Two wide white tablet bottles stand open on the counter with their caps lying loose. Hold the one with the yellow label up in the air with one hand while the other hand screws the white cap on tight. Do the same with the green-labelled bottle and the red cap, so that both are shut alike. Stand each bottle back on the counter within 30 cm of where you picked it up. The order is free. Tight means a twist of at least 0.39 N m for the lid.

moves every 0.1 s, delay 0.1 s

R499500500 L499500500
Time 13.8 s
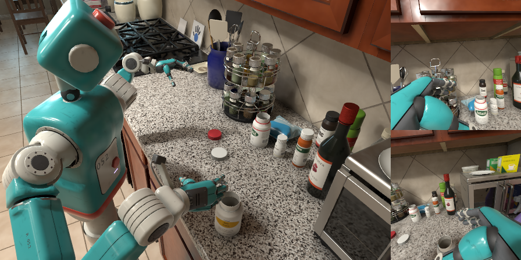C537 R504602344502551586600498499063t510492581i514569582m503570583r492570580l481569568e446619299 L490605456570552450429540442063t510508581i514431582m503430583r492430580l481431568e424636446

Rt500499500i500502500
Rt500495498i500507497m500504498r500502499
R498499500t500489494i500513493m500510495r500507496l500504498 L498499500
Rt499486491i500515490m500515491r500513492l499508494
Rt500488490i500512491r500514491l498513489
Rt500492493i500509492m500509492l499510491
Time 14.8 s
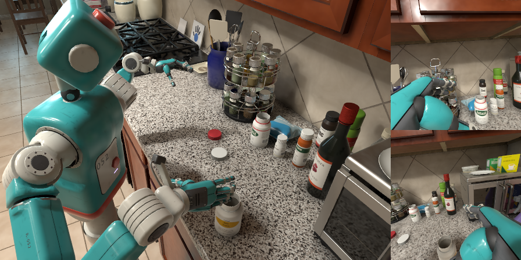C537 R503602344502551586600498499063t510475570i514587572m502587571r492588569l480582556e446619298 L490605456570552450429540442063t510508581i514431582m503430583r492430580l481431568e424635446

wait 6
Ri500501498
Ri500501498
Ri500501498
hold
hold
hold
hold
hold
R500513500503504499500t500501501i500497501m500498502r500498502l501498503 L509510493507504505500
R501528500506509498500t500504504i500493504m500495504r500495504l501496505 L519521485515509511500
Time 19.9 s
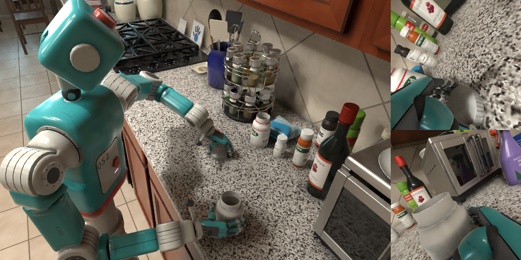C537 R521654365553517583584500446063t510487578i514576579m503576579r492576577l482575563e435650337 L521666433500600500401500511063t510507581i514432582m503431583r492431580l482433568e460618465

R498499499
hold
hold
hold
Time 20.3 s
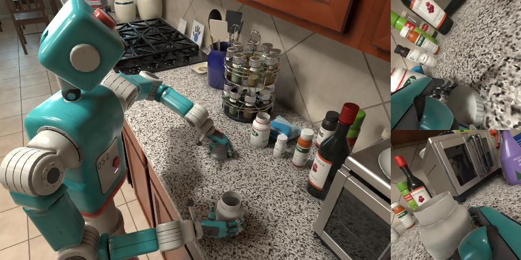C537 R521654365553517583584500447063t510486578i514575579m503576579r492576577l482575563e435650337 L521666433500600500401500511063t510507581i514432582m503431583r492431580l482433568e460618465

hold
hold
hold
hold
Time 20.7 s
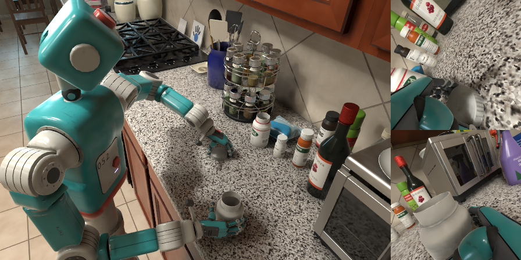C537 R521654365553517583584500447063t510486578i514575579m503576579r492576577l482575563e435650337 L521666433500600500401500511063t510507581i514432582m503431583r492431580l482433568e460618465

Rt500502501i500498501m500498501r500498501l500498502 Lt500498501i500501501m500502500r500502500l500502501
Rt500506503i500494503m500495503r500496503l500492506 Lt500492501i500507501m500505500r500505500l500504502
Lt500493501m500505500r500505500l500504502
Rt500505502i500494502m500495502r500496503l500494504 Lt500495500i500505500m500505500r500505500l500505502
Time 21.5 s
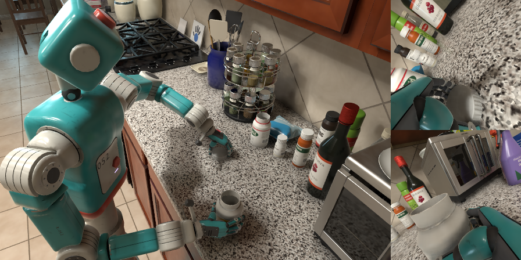C537 R521654365553517583584500447063t510490581i514571581m503567583r492567580l482566569e435650337 L521666433500600500401500511051t510500582i514439583m503439583r492440580l482441572e460618465

Rt500504502i500498501m500501500l500498501 Lt501478499i500509500m500503500r500504500
Rt500522504i500491502m500498500 Lt502463492i500515499m500506499
Rt501538502i500484503m500494500r500496500 Lt503459489i499521498m500511499r500505500
Rt501544498i500479503m500488500r500493501 Lt502462489i499522498r500506500
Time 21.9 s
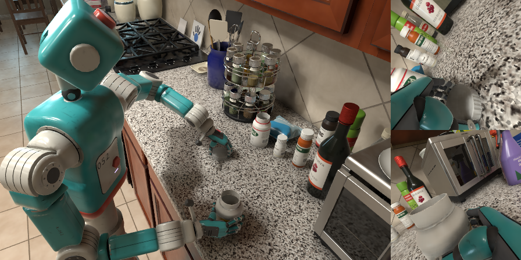C537 R521654365553517583584500447063t510493581i514568582m503566583r492566580l482563570e435650337 L521666433500600500401500511047t511497582i515440583m502439583r492442580l482444572e460618465

Rm500486500r500490501 Lt502462488i499524497m501514498l500501500
Rt500539496i500476502m500483499l500498501 Lr501507499
Rr501489501
Rt499538496
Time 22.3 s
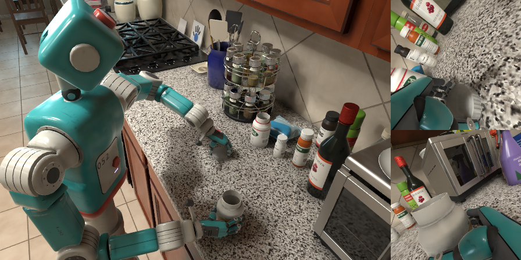C537 R521654365553517583584500446060t511497583i514568583m502566583r491566580l482563571e435650337 L521666433500600500401500511047t511496582i515440583m503439583r491443580l482445572e460618465

hold
Ri499478502l500498501
Rt498537497i499480502 Lt502464489i499522497m500513498e504495501
Rt498535498m501485499 Lt501465490e510483504
Rt497534498i500480502 Lt501466491i498521498m500512499r501506500e516473505
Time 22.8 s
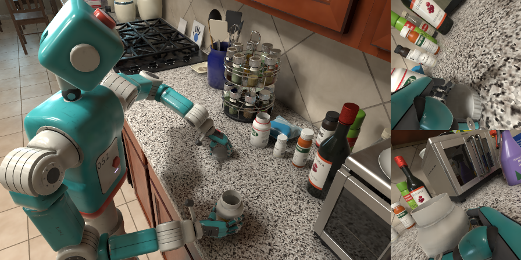C537 R521654365553517583584500446060t511496582i513567583m502566583r492565580l481562571e435650337 L521666433500600500401500511047t511496582i515440583m502439583r491443580l482445572e461615466

Rt497533498i500481502r501491501l501498501 Lt501466491e519470503
Ri500482502m500486499 Lt501467491i499520498m501511499e517472501
Rt498533499i500483502m500487499 Le515478498
hold
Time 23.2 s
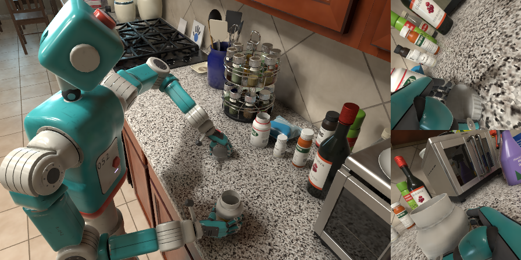C537 R521654365553517583584500446060t510496582i514566583m503565583r492565580l482561571e435650337 L521666433500600500401500511047t511497582i514440583m502439583r491443580l482445572e467606466

Lt500468492e505492498
hold
Rt499533499i500485502r500493501
hold
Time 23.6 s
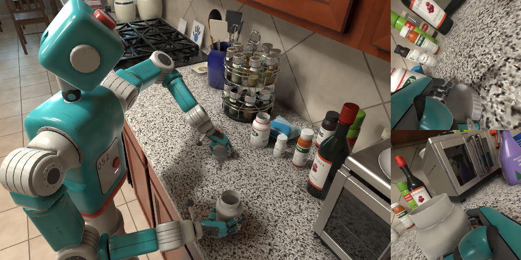C537 R521654365553517583584500446060t509495582i514566583m503565583r492565580l482561571e435651337 L521666433500600500401500511047t510497582i514440583m503439583r491443580l482445572e470602466

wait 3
Rt500532500i499485502l499499501
hold
hold
Le501496499
hold
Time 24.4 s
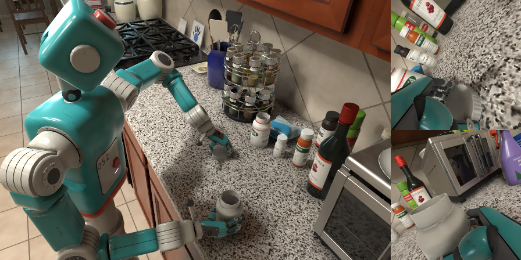C537 R521654365553517583584500446061t510495582i514566583m503565583r492565581l481561571e435651337 L521666433500600500401500511047t510497582i514440583m503439583r491443580l482445572e470601466

hold
hold
R499487500e502499500 L498483500500496500500e495494502
R498474502500498500500e503498511 L498467499500491500500e479512506
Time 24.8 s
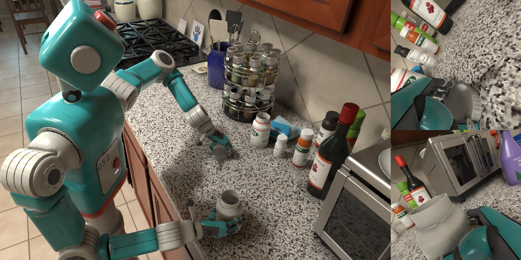C537 R521654365553517583584500446061t510495582i514566583m503565583r492565581l481561571e435651338 L521666433501600500401501511047t510497582i514440583m503439583r491443580l482445572e470601466

R495465508500494500500e506499511 L496449496500482500500e472535504
R491463515500489500500e510499499 L496437491500476500500e489535497
R489473521500484500500e514496481 L496437479500475500500e529461494
R490488524500482500500e515493472 L496442475501472501500e545427489
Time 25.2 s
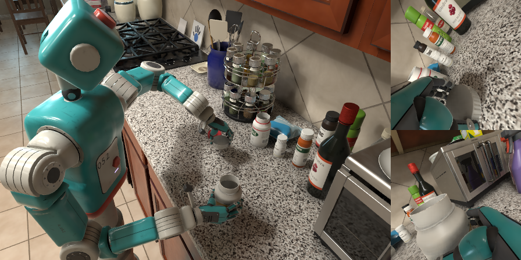C537 R520641369545517587589500454061t510495582i513566583m503565583r492565581l481561571e436650340 L521648431501600499401500489047t510497582i514440583m503439583r492443580l482445572e463611466

R491496521500484500500e514492474 L496443455499468501500e556388463
R493498514501488500500e511492481 L495451454500467500500
R494499508501493500500t501532500i500486502r500493501l501499500e507494490 L493465464500470499500i498519498r502506500
R495499504 L492478465499477500500
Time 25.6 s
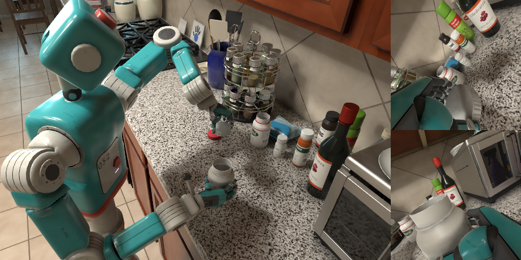C537 R516638377525517595597501475061t510495582i513566583m503565583r492565581l481561571e442647330 L520627418499600500414500449047t510497582i514440583m503439583r492443580l482445572e481575454

L494485468500481500500
L495488462500478500500e547559472
Rt498532500l500501500 L494491450500473500500e548555459
Re502501500 L494492447499463500500e534531442
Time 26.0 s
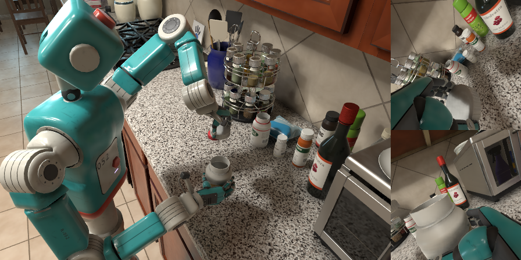C537 R515638378522517596597501477061t511495582i513566583m503564583r491564581l482560572e442647329 L517620403500600501430501429047t510497582i514440583m503439583r492443581l482445572e491569437

L492496449499466500500
Rt498532500m500488500r501494501l501499500e502500498 L492499459501473499500e496482444
L495502466506476500500e497492447
L499503468512482502500e496489442
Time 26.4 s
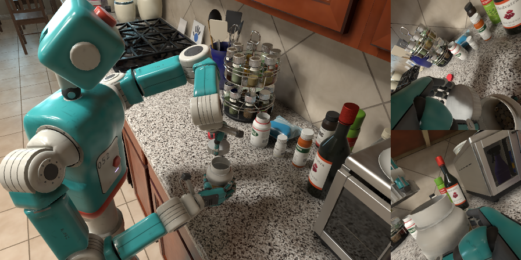C537 R515638378523517596597501477061t510495582i513566583m502565583r491565581l482561571e441646329 L515618386501599490468491406047t510497582i514440583m503439583r492443581l482445572e500580424

Rt499531500i500487502m501487499l500501500e504501499 L502503467514484502500e496488440
Re503497498 Le495484440
Re501494499 Le495479441
Re500495501 Le495480441
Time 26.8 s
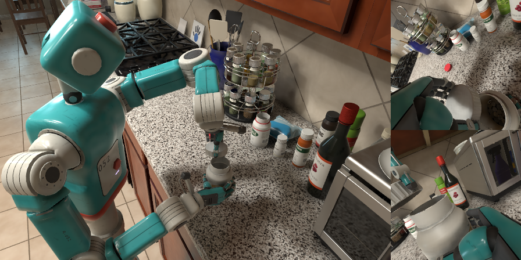C537 R516638378523517596597501477061t509495582i514566583m503565583r492565581l482562571e442648329 L514619386501599483479484404047t510497582i514440583m503439583r492443581l482445572e500582424

Rt500531500r500494501l500498501e500495501 Le495480440
Re500495500 L502500470t502468492r501505499e495480440
Re501495500 Le495480440
L499499500500500500500
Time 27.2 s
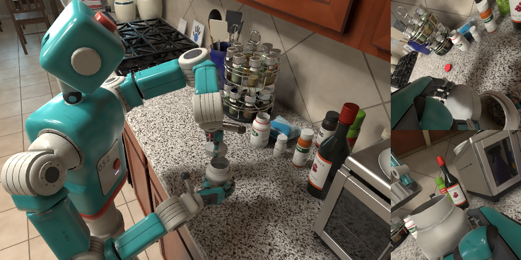C537 R515638378523517596597501477061t509495582i514566583m503565583r492565581l482562571e442648329 L514619386502599483479484404047t510497582i514440583m503439583r492443580l482445572e500582424

L498499500
hold
hold
hold
R499499513500498500500t501531500m500487499l500498501 L500499510502501500500
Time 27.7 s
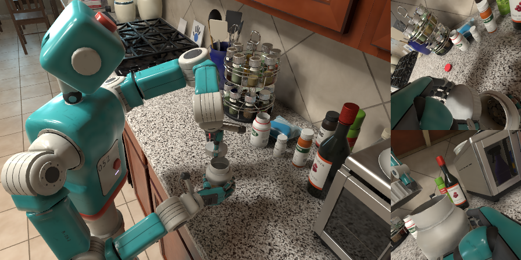C537 R515638378523517596597501477061t509495582i514566583m503565583r492565581l482562571e442648329 L514618386501599483479484404047t510497582i513440583m502439583r492443580l482445572e500582424

R500499527500497500500 L502498520505502500500e494490514
R501499536500496500500 L503498528507503500500e492487516
R501499539500495500500 L503499530507503500500e491488517
R501499539500495500500 L503501530507502500500e491491516
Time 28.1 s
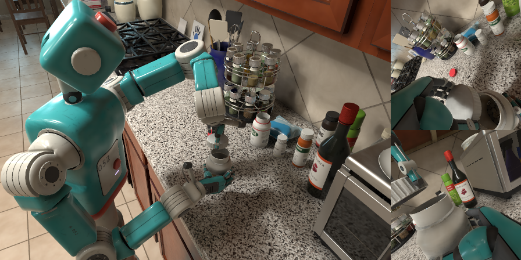C537 R516638390518517597598501482061t510495582i513566583m503565583r491565581l481561571e445648335 L516618395501600490476491403047t510497582i513440583m502439583r492443580l482445572e498579429

R500499536500495500500 L503502527507502500500e490490515
R500499530500496500500e515494512 L502502522506502500500e492491510
R500499522500497499500e514492505 L500501516504502500500e494494507
R499499511e509495502 L499501508e497497504
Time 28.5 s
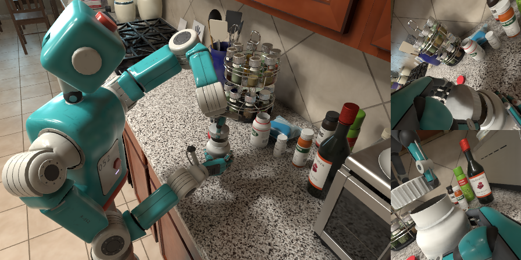C537 R517638405511517598599500489061t510495582i513566583m502565583r491565581l481561571e452646344 L517619407500600499472500404047t510497582i513440583m502439583r492443580l482445572e493574436

R498499503500499500500 L499500502501500500500
hold
hold
hold
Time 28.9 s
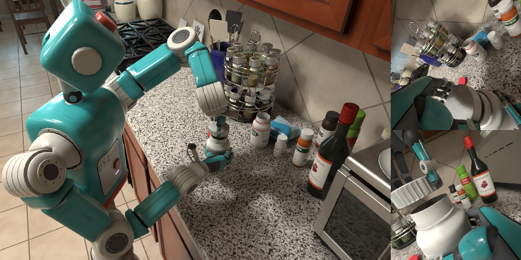C537 R517638406510517598599501490061t510495582i513566583m502565583r491565581l481561571e452646344 L517619407500600500472500404047t510497582i513440583m502439583r492443580l482445572e493573436

L498500499501500500500t500468492r500506500
Rt499530500i501488502 L498501497503498501500
L499503495505496501500e504496485
L499504495506496501500e504495482
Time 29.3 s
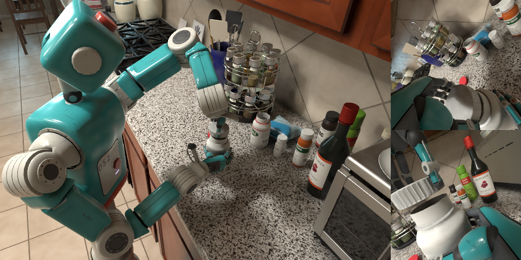C537 R517638406510517598599501489061t510495582i514566583m503565583r491565581l481561571e452646344 L517620407499600504475504403047t510497582i513440583m502439583r491443580l482445572e494573433

L498503496506495500500e503497485
L498503498504495499500
L499502501502495499500
L499501503501495500500
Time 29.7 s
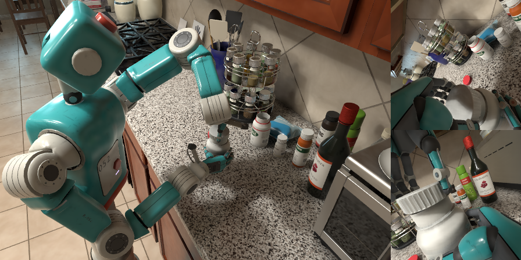C537 R517638406510517598599501489061t510495582i514566583m503565583r492565581l482561571e452646344 L518622406499599510482510402047t510497582i513440583m502439583r491443580l482445572e495572429

L499500503500496500500
L498500502499496500500
L498501501496494501500e500500502
L499503501493493501500e498497503
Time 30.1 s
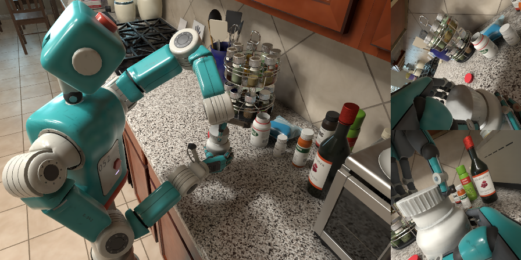C537 R517638406510517598599501489061t510495582i514566583m503565583r492565581l482561571e452646344 L518622407498600509488509401047t510497582i513440583m502439583r491443580l482445572e495572430

L498504500493496500500
L498505499495499500500
Rt498530500 L498504499
L498503499
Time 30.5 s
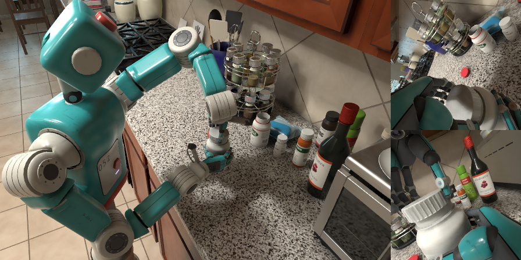C537 R517638406510517598599501489061t510495582i514566583m503565583r492565581l482561571e452646344 L518624407497600500493500400047t510497582i513440583m502439583r491443580l482445572e494572431

hold
hold
Ri500489502m500487500l501497501
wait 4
L498500499
hold
hold
Rt501534499i500486502m500485499l500497501 L498500499499515500500t502465491i500521498m501512499
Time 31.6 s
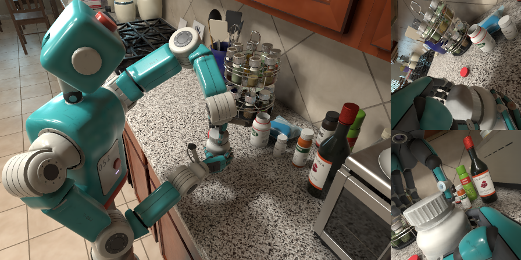C537 R517638406510517598599501489061t509495582i514567583m502565584r491565581l482561571e452646344 L518625407497600500493500400047t510497582i513440583m502439583r491443580l482445572e494572431

Rt501536498i500484502r501494501 L498501499499532500500t502462489i500522497m501513499
R498498500t501537498m501484499 L497500499498544500500t502462488r501507500
Ri500484502 L497500498498550500500t501462488
L497500498498553500500m501513498e488509531
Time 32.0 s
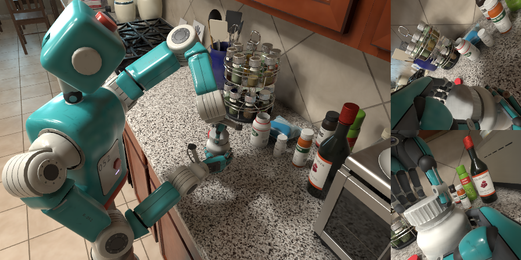C537 R517638406510517598599501489060t509495582i513566583m502565584r491565582l481561571e452646344 L517625407497600500455499411047t510497582i514440583m502439583r491443580l482445572e492571436

Rt502537498 L498500498498554500500i499523497
L498500499498554500500
L497501499498554500500
L496501499498554500500
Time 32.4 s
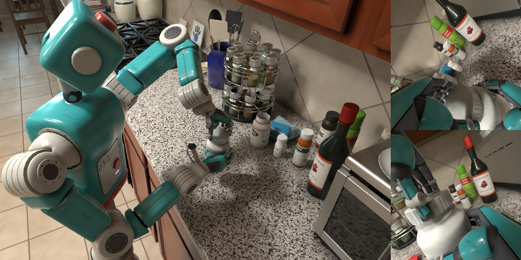C537 R517638406510517598599501489060t510495582i513566583m502565584r491565582l481561572e452646344 L517625407496600500405497468047t510497582i514440583m502439583r491443580l482445572e485576450

L496501499498553500500
L497501499498553500500
L497501500498554501500
L498501500498554501500
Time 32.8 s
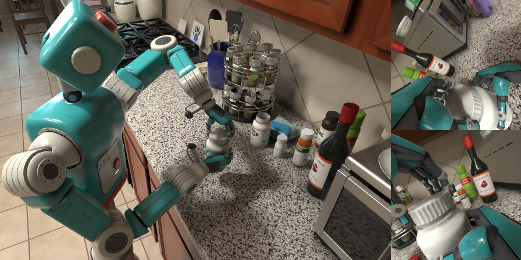C537 R517638406510517598599501489060t510495582i513566583m502564584r491565582l481560572e452646344 L516625406497600500410497543047t510497582i514440583m502439583r491443580l482445572e476588462

L498501500498554501500
L498501501498554500500e510494493
L498500501498554500500
L498500501498554501500
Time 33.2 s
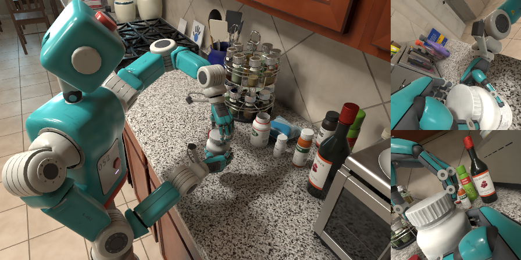C537 R517638406510517598599501489060t510495582i513566583m502565584r491565582l481560572e452646344 L516625407497600501467498594047t510497582i514440583m502439583r491443580l482445572e476590462

L498500500498554501500
L498500500498554501500
L498500500498553501500
L498500499498546501500
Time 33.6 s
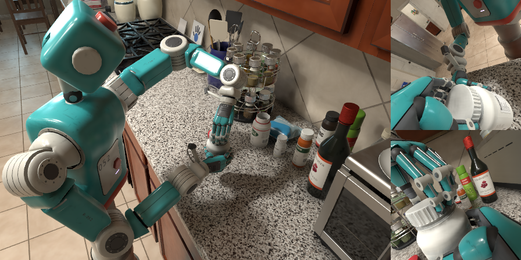C537 R517638406510517598599501489060t510495582i513566583m502565584r492565582l481560572e452646344 L516625408498600501543500590047t510497582i514440583m502439583r491443580l482445572e486585454

L498500499498536501500
L498500500499521501500
hold
hold
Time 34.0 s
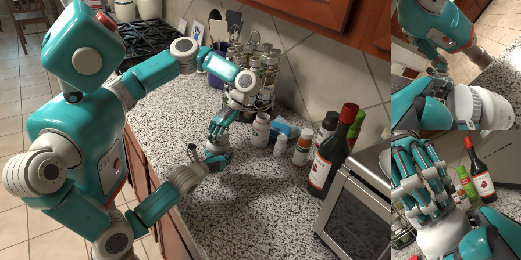C537 R517638406511517598599500489060t510495582i513566583m502565584r492565582l481560572e452646344 L517625408497600500582503557047t510497582i514441583m502440583r491444581l482445572e492583445

hold
Lt500461488i499522497r502506499
L498500499500506500500
L498500499500515500500
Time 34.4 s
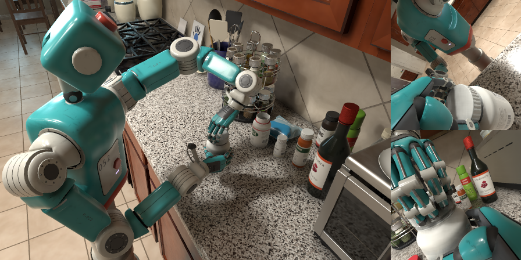C537 R517638406510517598599500489060t510495582i513566583m502565584r492565582l481560572e452646344 L516625408497600500583503556047t510497582i514441583m502440583r491444580l482445572e492583445

L498500499500522501500
L499500499500524501500e509496481
L499500499499525500500
L498500499499525500500
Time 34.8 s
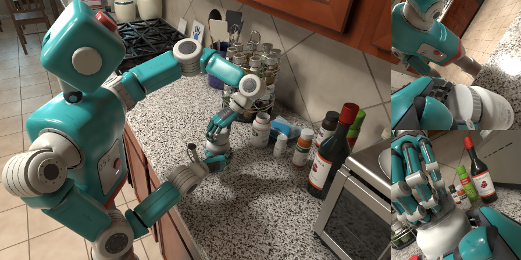C537 R517638406511517598599500489060t510495582i513566583m502565584r492565582l481560572e452646344 L517625408497600500596503527047t510497582i513441583m502440583r492444580l482445572e496582439

L498500499500525500500
L498500499500525500500
L498500499500522500500
L498500500500516500500t492461487m502511499r502505500
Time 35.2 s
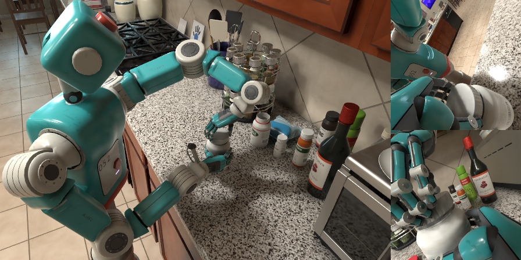C537 R517638406511517598599500488060t510495582i513566583m502565584r492565582l481560572e452646345 L517626408497600500600503492046t517497582i512440583m501441583r491446580l482445572e497581434

L498500500500511500500t489461487
L498500499499509500500
Rt500537498r500495500l501497501 L498500499500509500500t488461487i502523497r502503500
R498499499500500500500 L498499499500499500500
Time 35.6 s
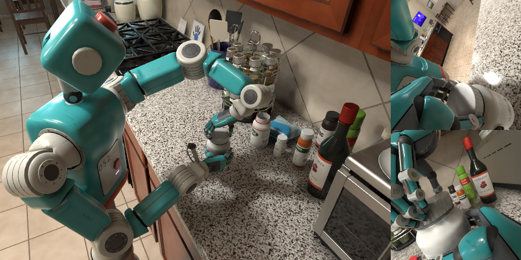C537 R517638406512517598599500488060t510495582i513566583m502565584r492565582l481560572e452646345 L517626408497600500597503478046t518497582i512440583m501441583r491447580l482445572e498581433

hold
Rt499538498i501485502r500494500l501499500 Lt489461487m503511499r502505499
hold
hold
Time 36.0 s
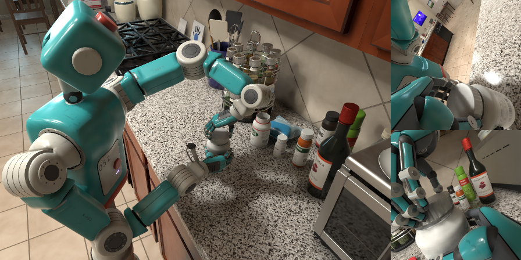C537 R517638406513517598599500487060t510495582i513566583m502565584r491565581l482559572e451647345 L517625408497600500598503481046t515497582i513440583m502441583r492445581l482445572e498581433

Rr500493501l499500500 L498500499500503500500
L497500500500505500500
L497499500500505500500
L498499499500505500500
